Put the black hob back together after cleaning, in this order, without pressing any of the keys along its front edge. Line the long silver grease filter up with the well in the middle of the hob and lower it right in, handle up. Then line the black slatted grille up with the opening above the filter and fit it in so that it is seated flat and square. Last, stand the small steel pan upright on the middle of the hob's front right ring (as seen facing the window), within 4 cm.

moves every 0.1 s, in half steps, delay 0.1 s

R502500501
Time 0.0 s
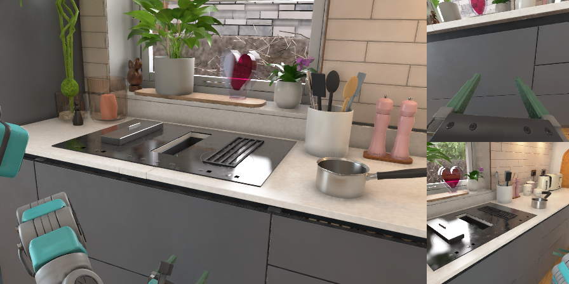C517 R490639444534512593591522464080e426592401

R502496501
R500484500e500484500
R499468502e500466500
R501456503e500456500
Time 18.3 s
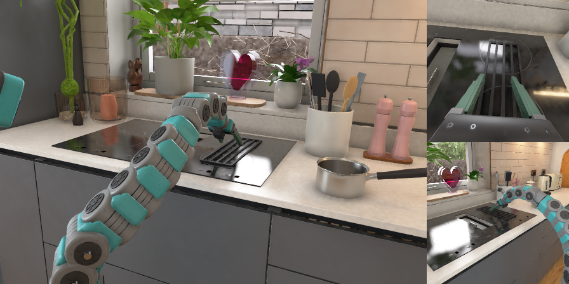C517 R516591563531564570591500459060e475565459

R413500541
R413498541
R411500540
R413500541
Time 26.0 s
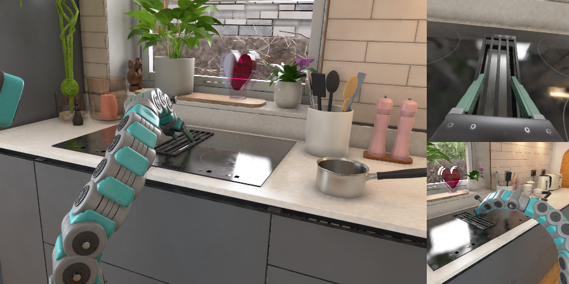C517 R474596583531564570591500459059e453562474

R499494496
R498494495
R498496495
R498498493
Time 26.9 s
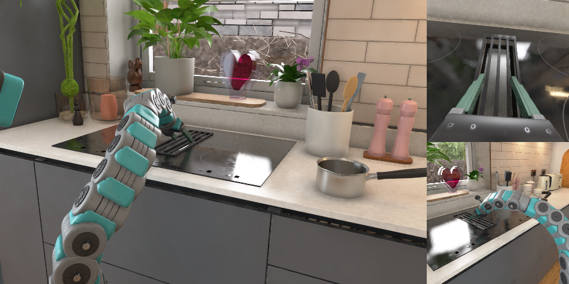C517 R474596583531564570591500460059e453561473

R503492503
R503496503
R501500503
R502498501
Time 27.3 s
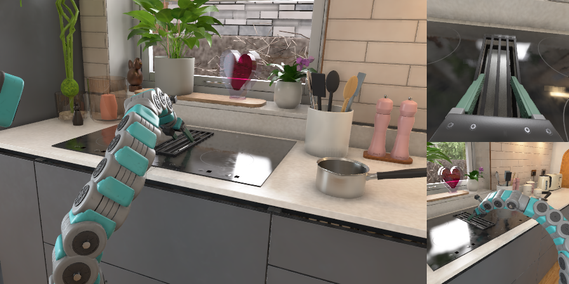C517 R474596584531564570591500459059e453561474

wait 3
R501498496500500500510
R501498498500500500508
R501498498
hold
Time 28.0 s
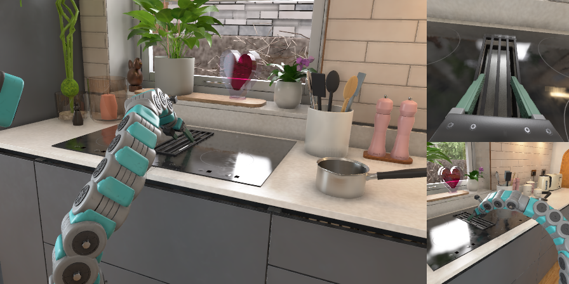C517 R474596584531564570591500460059e453562474

hold
hold
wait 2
R501480492
R502458482500502500479
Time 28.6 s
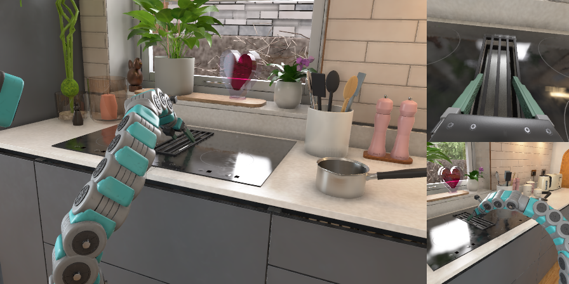C517 R474596584531564570591500460067e453562474

R522446463501506498500
R544446443501512498500
R561452431503516499500
R567456426503516497500
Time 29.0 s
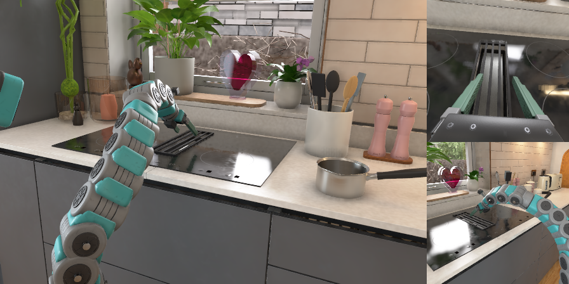C517 R479587577534563569590500456067e453558469

R572458424501516496500e512480449
R571458421501518498500
R570460423501518498500
R570460423501518496500
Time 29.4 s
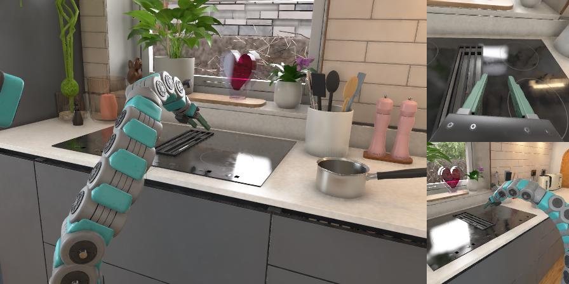C517 R494577561544561566583499445046e457554457

R572462424501518496500
R572462424503518497500
R574464425503518497500
R578468424501520496500
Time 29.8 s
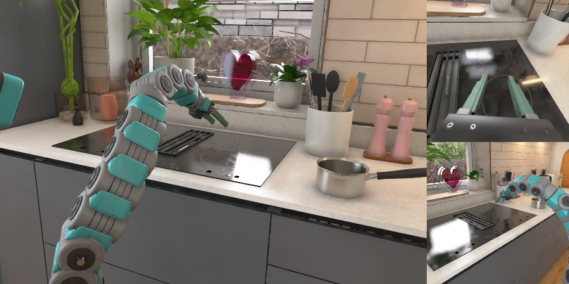C517 R509569545553559561576499435046e460552447

R581476427501520498500
R585482431501520496500
R588490434501520496500
R589496436503522497500
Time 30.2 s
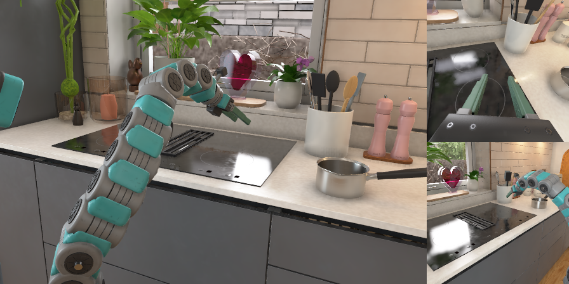C517 R527564528563557553566498425046e464552440

R592502440504522495500
R593504442502522494500
R593506442501520496500
R593510442503520497500
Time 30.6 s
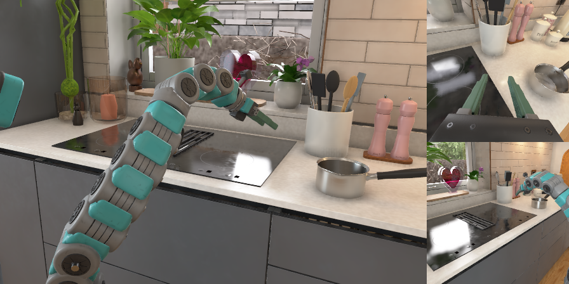C517 R547564515572554544553499415046e470554438

R594512440504520495500e526512499
R591512443502518494500
R585514446501516496500
R580518450503514497500
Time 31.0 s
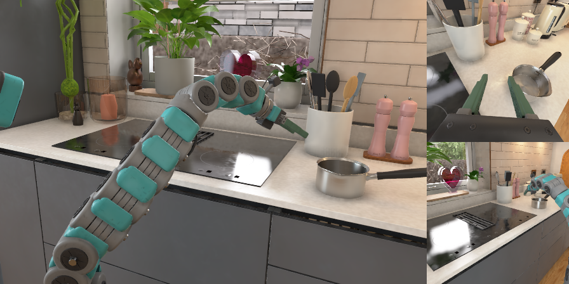C517 R568566503578552535541499409046e476557438

R563514461501510496500
R543508475501506496500
R521502488
hold
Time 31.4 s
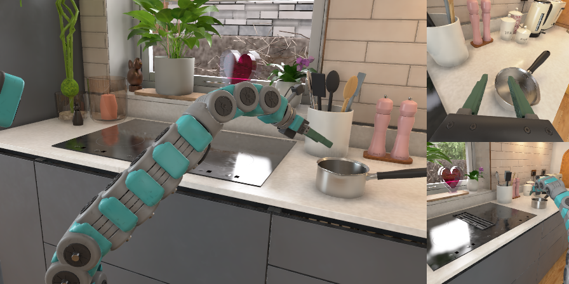C517 R582570494581550529534500406046e482561439

hold
R499498497
R499498497
R502506501
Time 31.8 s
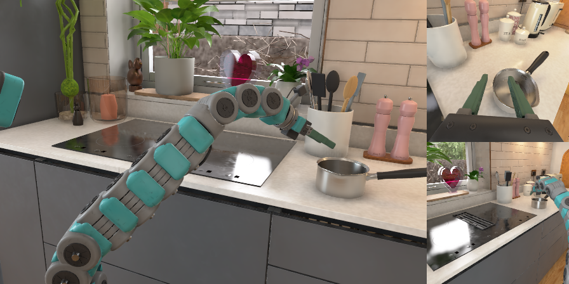C517 R583570494582550529534500406046e482561439

R509520503
R515536505
R516544508
R518546509
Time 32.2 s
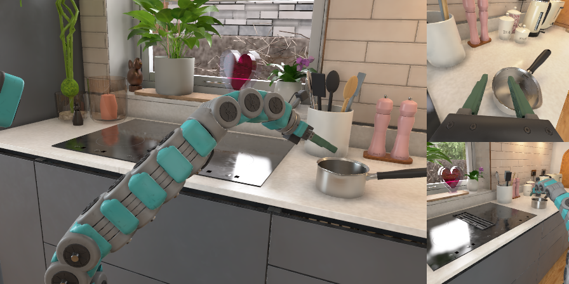C517 R585574494582550529533500406046e484563438

R521546507500500500500
R521542507
R517538506
R509526503
